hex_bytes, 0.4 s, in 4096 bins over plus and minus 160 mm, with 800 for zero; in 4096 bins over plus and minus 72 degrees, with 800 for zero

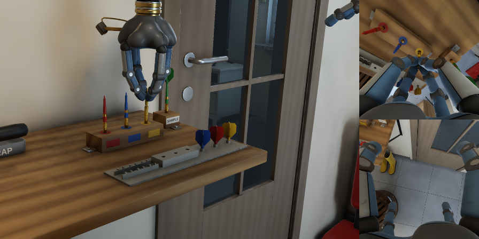R 445 114 1139, -51 77 38, 85 40 33, 195, tips 0 -110 179, 109 0 179, 0 109 179, -109 0 179. L -69 253 1091, 0 100 0, -59 0 81, 3, tips 0 9 180, 11 -1 180, 0 -13 180, -12 0 179. Base. Camera 363, 1 28 96, 100 -4 0

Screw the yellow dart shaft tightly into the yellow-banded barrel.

8008008008008008000008008008008008008008008008008008008008047FF7F880380063BE7F8008767F78688027F87FF79A7F67968037FB800800800
